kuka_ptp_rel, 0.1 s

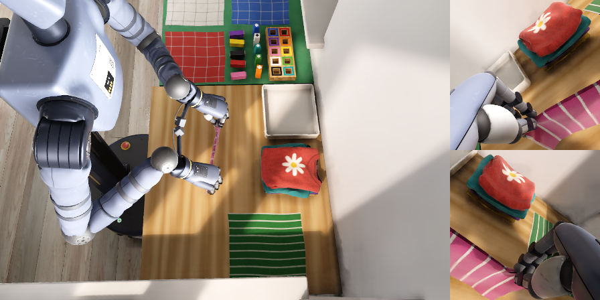R joints -15 24 -20 137 -9 -81 38, 376 -197 894, 7 -1 -100, 99 -14 7, 0, tips 13 38 125, 20 51 126, 5 51 125, -12 47 122, -28 49 109. L joints 15 15 -58 121 -11 -91 51, 403 1 896, 8 -1 -100, -99 13 -8, 0, tips 17 -43 125, 22 -55 127, 2 -47 124, -12 -47 122, -28 -49 110. Torso joints 775. Base. Camera 403 -534 1985, 2 37 -93, 100 -3 1

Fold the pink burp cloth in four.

R: PTP_REL {A1 1.77, A2 -0.41, A3 -0.60, A4 -2.03, A5 -0.52, A6 2.92, A7 -0.47}
L: PTP_REL {A1 0.32, A2 0.32, A3 0.18, A4 -1.03, A5 -1.99, A6 1.63, A7 0.78}
